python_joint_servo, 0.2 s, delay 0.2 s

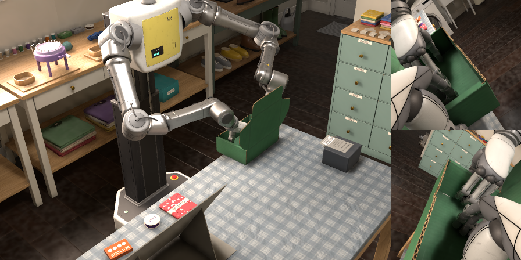R joints 43 33 -61 104 57 -55 -6, 565 -4 897, 0 0 -100, 25 97 0, 73, tips 11 7 133, 25 99 135, 7 94 134, -11 97 131. L joints 50 50 -66 104 84 -55 -36, 568 141 906, 0 9 -100, 1 100 9, 26, tips 16 -33 133, 25 -75 135, 6 -76 135, -11 -74 132. Torso joints 847. Base. Camera 1545 -1327 2059, -57 61 -55, 74 67 -4
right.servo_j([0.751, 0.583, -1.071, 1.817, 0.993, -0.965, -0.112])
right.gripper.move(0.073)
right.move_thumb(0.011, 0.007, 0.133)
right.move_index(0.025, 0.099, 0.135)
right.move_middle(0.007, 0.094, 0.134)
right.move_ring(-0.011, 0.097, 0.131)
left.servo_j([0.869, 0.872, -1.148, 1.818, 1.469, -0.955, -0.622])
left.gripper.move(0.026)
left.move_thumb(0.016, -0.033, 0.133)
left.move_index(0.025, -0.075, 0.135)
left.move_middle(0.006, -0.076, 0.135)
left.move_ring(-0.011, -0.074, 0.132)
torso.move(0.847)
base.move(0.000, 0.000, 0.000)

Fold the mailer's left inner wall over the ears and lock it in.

right.servo_j([0.752, 0.573, -1.086, 1.793, 0.990, -0.976, -0.114])
right.gripper.move(0.075)
right.move_thumb(0.011, 0.006, 0.133)
right.move_index(0.025, 0.096, 0.136)
right.move_middle(0.006, 0.096, 0.135)
left.servo_j([0.869, 0.876, -1.142, 1.799, 1.489, -0.958, -0.650])
left.gripper.move(0.008)
left.move_thumb(0.016, -0.051, 0.127)
left.move_index(0.024, -0.061, 0.132)
left.move_middle(0.007, -0.068, 0.133)
left.move_ring(-0.011, -0.070, 0.130)
